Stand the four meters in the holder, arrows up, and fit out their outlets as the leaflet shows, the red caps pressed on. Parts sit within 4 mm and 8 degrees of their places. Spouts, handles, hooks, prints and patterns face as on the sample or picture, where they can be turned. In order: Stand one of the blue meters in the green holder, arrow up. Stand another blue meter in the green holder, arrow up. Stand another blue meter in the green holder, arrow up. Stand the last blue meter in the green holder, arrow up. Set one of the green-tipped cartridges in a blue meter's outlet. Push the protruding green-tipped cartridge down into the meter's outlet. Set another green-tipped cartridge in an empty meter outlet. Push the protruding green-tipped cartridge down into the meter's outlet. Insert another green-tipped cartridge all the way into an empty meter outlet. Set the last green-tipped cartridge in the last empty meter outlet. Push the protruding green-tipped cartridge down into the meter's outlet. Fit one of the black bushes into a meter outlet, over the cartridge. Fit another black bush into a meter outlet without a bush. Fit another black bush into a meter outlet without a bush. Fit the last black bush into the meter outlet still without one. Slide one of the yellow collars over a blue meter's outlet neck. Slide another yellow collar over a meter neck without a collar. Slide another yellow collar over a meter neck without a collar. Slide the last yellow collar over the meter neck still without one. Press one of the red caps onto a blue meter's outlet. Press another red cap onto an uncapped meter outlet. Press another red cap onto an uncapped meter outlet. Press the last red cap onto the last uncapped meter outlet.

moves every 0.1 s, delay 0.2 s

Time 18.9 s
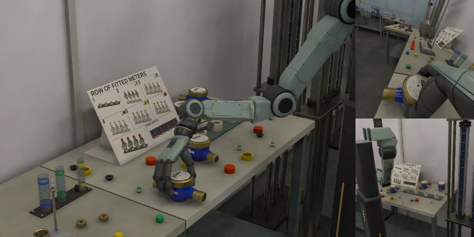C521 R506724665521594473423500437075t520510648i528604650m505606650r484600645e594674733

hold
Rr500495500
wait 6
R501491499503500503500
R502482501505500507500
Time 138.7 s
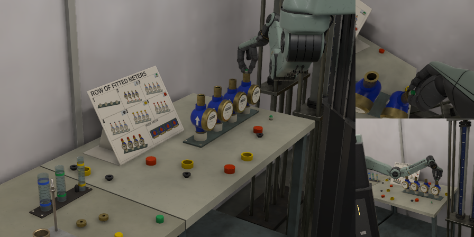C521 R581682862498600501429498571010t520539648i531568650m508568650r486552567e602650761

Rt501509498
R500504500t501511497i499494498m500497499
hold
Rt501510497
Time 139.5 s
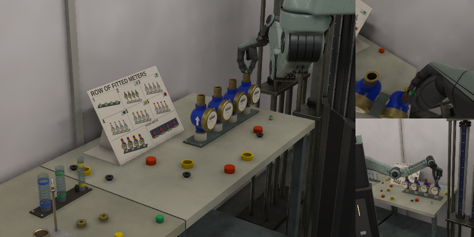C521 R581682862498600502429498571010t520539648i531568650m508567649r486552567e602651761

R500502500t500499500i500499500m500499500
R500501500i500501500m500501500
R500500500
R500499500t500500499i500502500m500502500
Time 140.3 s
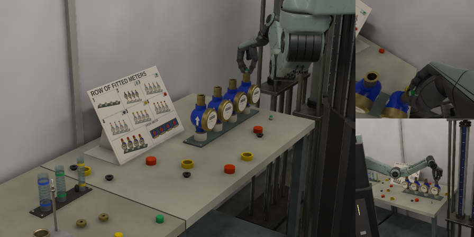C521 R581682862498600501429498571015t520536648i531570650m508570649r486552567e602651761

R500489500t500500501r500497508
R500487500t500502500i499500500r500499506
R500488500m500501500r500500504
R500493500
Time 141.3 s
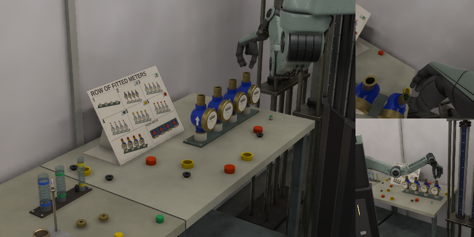C521 R581676862498600501429498571025t520534648i530578650m508578650r486548580e602648763

Rt558550472i504571483m500573496r496531556
Rt541565454i502572467m498585477r492592554
Rt503565448i500542474m497566466r492616517
Rt485543465i499517484r496586483
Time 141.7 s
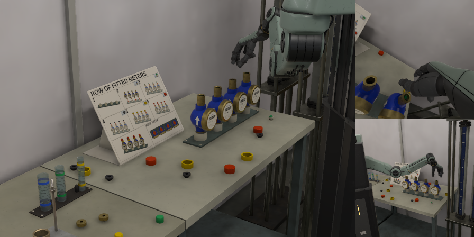C521 R581676862498600501429498571047t577571632i534639642m509635653r484562625e602648763

Rt489517486i500506493m499507494
Rt501497502i496492508m499488510r500510491
Rt499483512i489456529m499449526r501476514
Rt487467516i489416533m500396506r504415516
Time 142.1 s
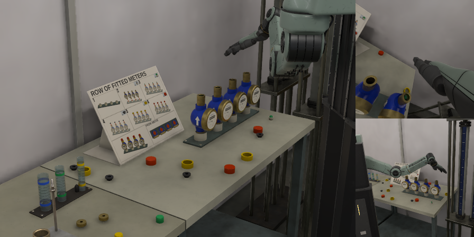C521 R581676862498600501429498571033t573622589i534668619m506680626r478668623e602648763

Rt472454510i494412518m502393460r508387475
Rt461449498i500436500m503433441r507416444
Rt471464493m502480458r504468447
Rt483480495i501488497m501497486
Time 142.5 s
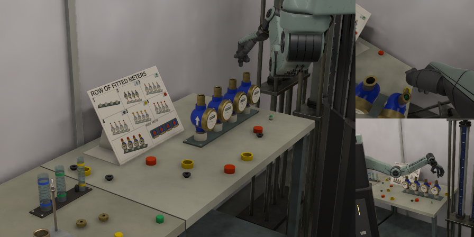C521 R581676862498600501429498571000t552582605i522578654m506561616r484562620e602648763

Rt493495495i500497499m500499496r500500491
Rt497498497i500497499
R502500499503500505500
R504501498506500511500i500500501
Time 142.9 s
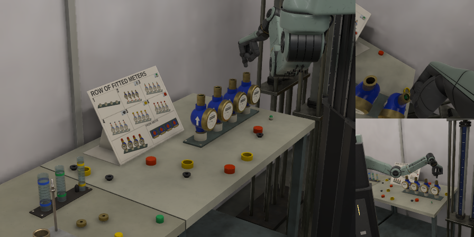C521 R581676862498600501429498571000t529553598i523559649m508553590r486548581e602648763

R505501498507500514500t499501499
R505501498507500515500i500501500
R505501498507500513500i500497499
R503501498506500511500
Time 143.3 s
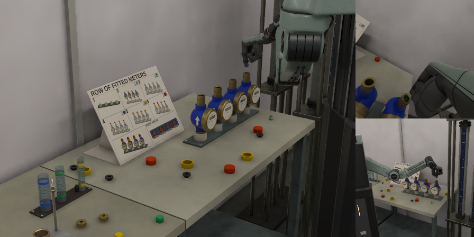C521 R581676862482598510431481570000t527553597i523558649m508553590r486548580e606654759

Ri500498500
R500501500501500502500
R500500500i500502501
hold
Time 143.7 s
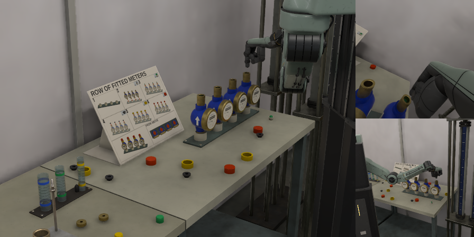C521 R582676862470594516434467568000t527553597i523556648m508553590r486548580e610661755

hold
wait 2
R500506500
R500513501
R499516501
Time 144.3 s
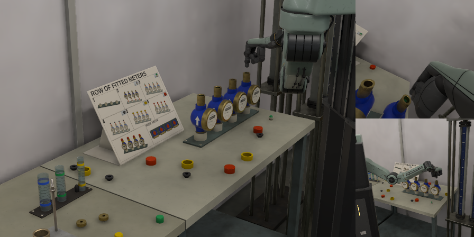C521 R582677861470594517434467568000t527553596i523558649m508553590r486548580e611661755

R499514500
R499512500
R500509500
R500507500
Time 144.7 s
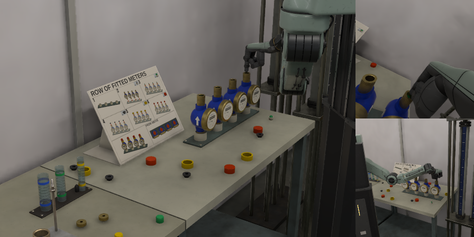C521 R582683862470594516434467568000t527553596i523558649m508553590r486548580e610662754

R500508500
R500509500i499501500
R500511500
hold
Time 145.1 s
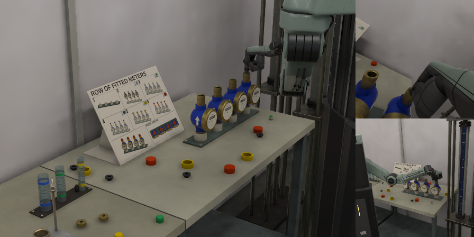C521 R582686862469594517435466568000t527553596i524557649m508553590r486548580e610663753

R500511500i499502501
Ri499503501
Ri499502501
hold
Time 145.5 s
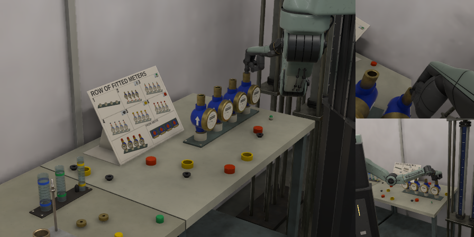C521 R582686862469593518435466568000t527553597i523557649m508553590r486548580e610663753

R499511501
Ri499500500
R499511501498500499500i500499500
Ri500501500
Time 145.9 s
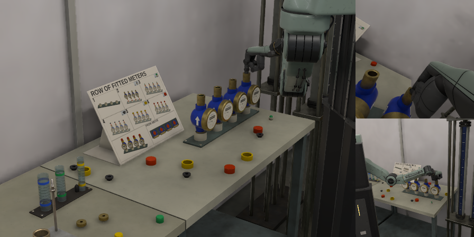C521 R582686862469593518435466568000t527553596i523557649m508553590r486548580e610664753

Ri499502501
R500510500i500501500
R500505500
R500499501
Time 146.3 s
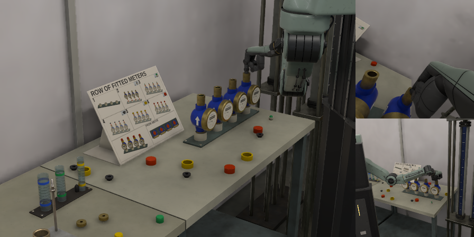C521 R582686862469594517435466568000t527553596i523557649m508553590r486548580e610663753

R499492501
R500486500
R500482499i500498500
R500482499
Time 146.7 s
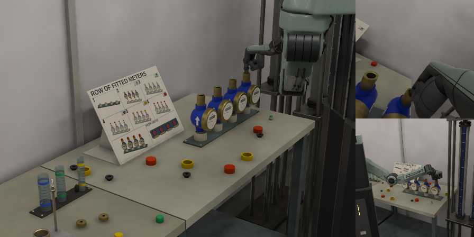C521 R582684862470594516435467568000t527553596i523557648m508553590r486548580e610663753

R500489500i500499500
hold
Ri500501500
Ri500501500
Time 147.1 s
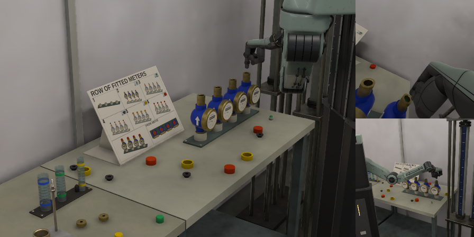C521 R582678862470594516434467568000t527553596i523557649m508553590r486548580e610661755

hold
Rt500501509i499511503m500500505
Rt498492533i497533506m499502524
Rt495464550i503554503m498527548
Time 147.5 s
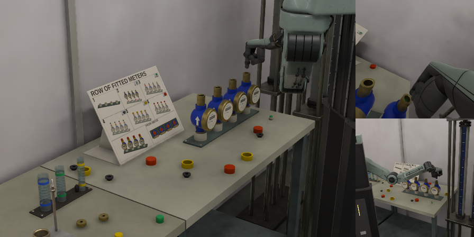C521 R582678862470594516434467568000t527552597i523557649m508552590r486548580e610661755

Rt493438539i505550500m500564551
Rt495445517i506537496m501561532
Rt498470500i506521495m502541510
Rt499490497m501519500
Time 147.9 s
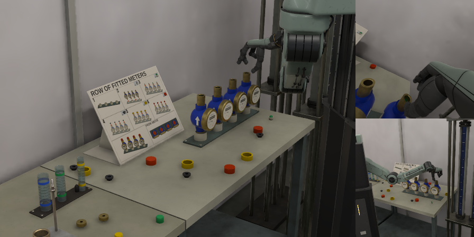C521 R582678862470594516434467568078t521506650i526610653m506596647r486548580e610661755

hold
hold
R508491495t500507501i500494501m500497500
R518481491500501500500t500511502i500490501m500492500
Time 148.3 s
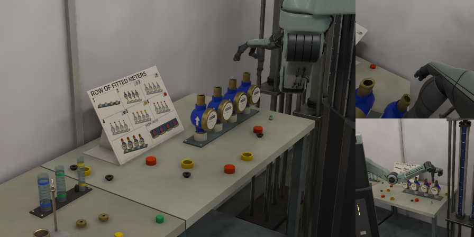C521 R582678862470594516434467568115t519488647i531625649m508625650r486548580e610661755

R527473487t500513501i500489501m500489500
R531468484t500512500i500490500m500489500
R533465483500501500500t500511500i500490500m500490500
R533464483t500510500i500490500m500490500
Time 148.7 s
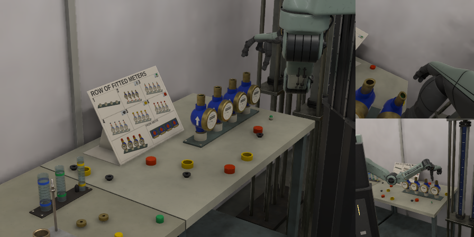C521 R591669857470594517435467569095t519500649i531613650m508616650r486548580e614661754

R533465483t500510500i500489500m500489500
R533465483499500500500t500511500i500489500m501489500
R534465483499501499500t500510500i500489500m501489500
R534467483t500510500i500490500m500489500
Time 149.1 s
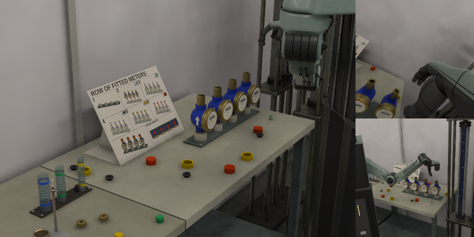C521 R605653850470594517436467569069t519513649i531599650m508602650r486548580e623658754

R536474481499501498500t500509500i500490500m500489500
R535486481498501497500t500509500m500489500
R521512487497500496500t500507500i500494500m500495500
R505538494496499495500t500502500i500495500m500495500
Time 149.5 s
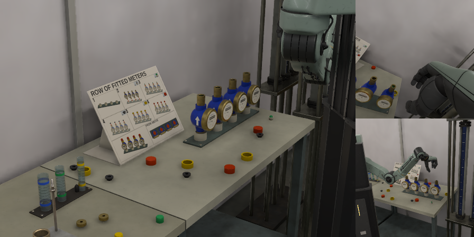C521 R621640842473595517437469571043t519525649i531586650m508588650r486548580e633652754

R492550500496499495500t500499500i500499500m500499500
R487550504497499495500t501503499i500498499m500497499r500500499
R487550504498499495500t500501500i500499500m500499500r501500500
R488549503498499495500t500501500i500499500
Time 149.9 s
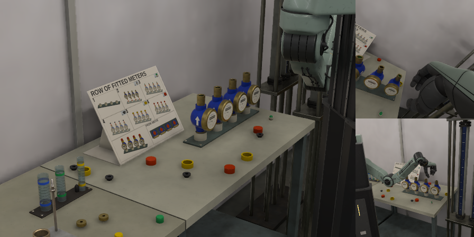C521 R623657840480597512434477572034t519529649i531582650m508582650r486548580e632657751

R488548503498500495500t500504500i500498500m500498500r500500499
R487548504498500495500t500501500i501500500m500499500r499500500
R486549504497499496500i500501500
R487549503498499496500i500501500r500500501
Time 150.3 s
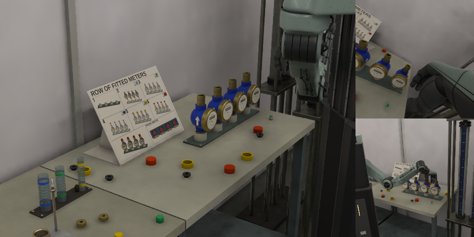C521 R618679841487599508432485572029t520532648i531580650m508580650r487548579e625666747

R488548503498500495500
R488549503498500495500
R487548503499499496500
R489547503499499497500
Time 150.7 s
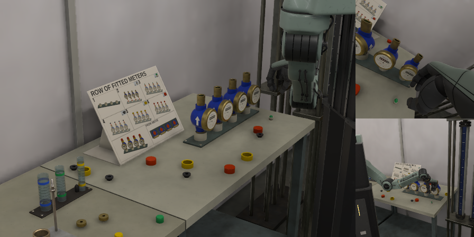C521 R612701843494600504430493571030t519532648i531581650m508580650r486548580e619672744

R493537502499500498500
R498526500
R499513500501500499500
R500504500
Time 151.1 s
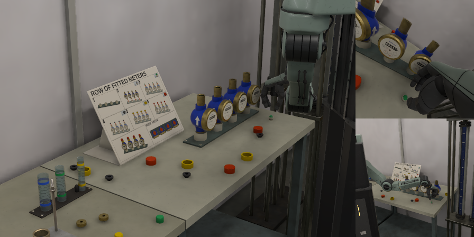C521 R609720844497600501430497571030t519532648i531581650m508580650r486548580e615675742

R500499500
hold
hold
hold
hold
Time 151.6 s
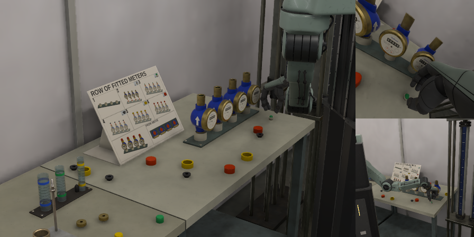C521 R609722844498600502429497571030t519532648i531581650m508580650r486548580e615676741

R499509499
R498519499t500501500i500499500m500499500
R499521499t500504500i500495500m500495500
R500516499
R500509500t500504500i500495500m500495500
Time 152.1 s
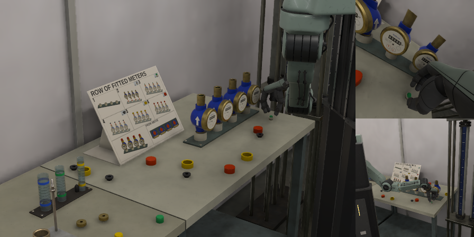C521 R608726843498600502429497571030t519532648i531580650m508580650r486548580e614676741

R500503500500500500500t500504500i500495500m500495500
Ri500495500m500495500
Rt500504500i500495500m500495500
Rt500504500i500495500m500495500
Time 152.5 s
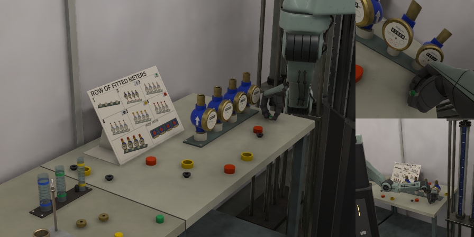C521 R608731843498600502429497571018t520537648i531574650m508574650r486548580e614677741

Rt500499500i500495500m500499500
Rt500502499i499499499m500499499
Rt500507498i499499499m500497498r500500498
Rt501511497i499498499m500496498r500500496
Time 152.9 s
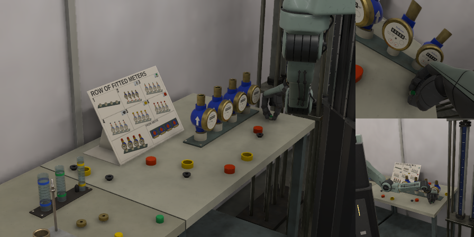C521 R608731843498600502429497571012t520538649i531569650m508570650r486548580e614677741

Rt501508498m500497499
R500498499r500500496
R499487498499500501500r500500497
R497475495499501503500t500507498m499496498r500500497
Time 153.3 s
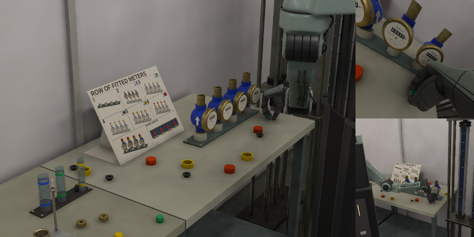C521 R608731843498600502429497571011t520540648i531570650m509570650r486548576e614677741

R492466487498502507500r500501497
R486464478496503511500t500508498i499496498r500501497
R481460477496503511500t500509498i499495498m500496498r500501497
R476459481497502509500m500495498r500501497
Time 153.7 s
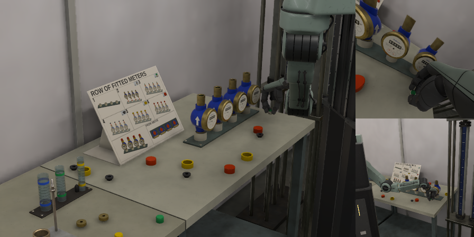C521 R606721840493600500431495572011t520540648i531570650m508569650r486549572e615678739

R471458490499501504500
R468458497501499500500r500501498
R467457502503498497500
R467458505504497494500
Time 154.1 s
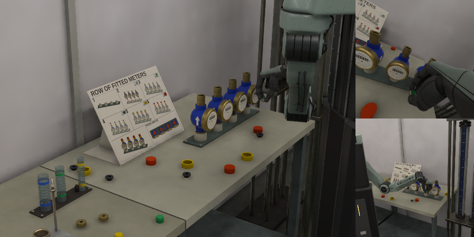C521 R595703832481598498435489575010t520540648i530569650m508569649r486550569e612681736

R465459507504497493500
R462462507503498493500
R458471505500498493500
R457481504498499494500
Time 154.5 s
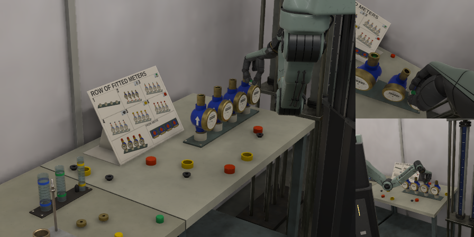C521 R581684835489599503431490572010t520540648i530569650m508569649r486551567e605677742

R469499502498500496500
R483513500498500498500
R494512499
hold
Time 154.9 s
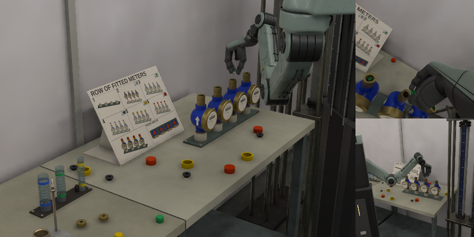C521 R564676836499600502429498571010t520540648i530569650m508569649r486551567e594670748

hold
hold
R500500500
hold
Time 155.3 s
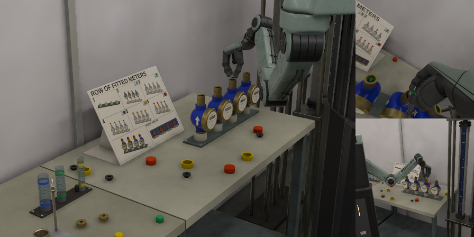C521 R562679836499600501429499571010t520540648i530569650m508569649r486551567e593671747

hold
R501502499
R501505499
R500505499
R500504499
R500503499
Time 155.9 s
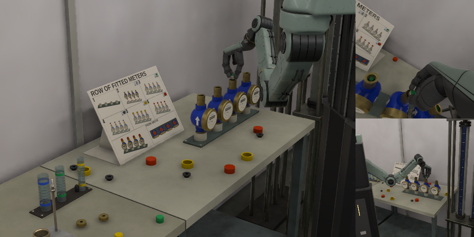C521 R563680836499600501429499571010t520540648i530569650m508569649r486551567e593672747

R500503500
R500503500
R500504500
R500504500
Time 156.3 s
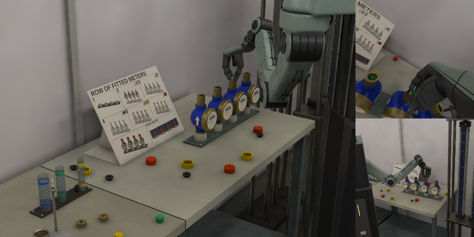C521 R563682836499600501429498571010t520540648i530569650m508569649r486551567e593673746

hold
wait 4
Rt499510497i500497499m500496499r500501500
hold
hold
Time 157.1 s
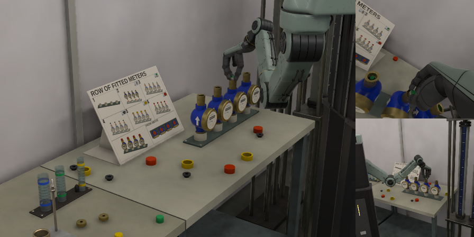C521 R563682836499600501429498571010t520540648i530569649m508569649r486551567e593673746

R500503500t500505499i499498500m500498499
R500502500t500499500i499500500m500499500r500499500
R500501500i500501500m500501500
R500500500t500499500
R499499500i500501500m500502500
R499498500t500499500i500502500m500502500
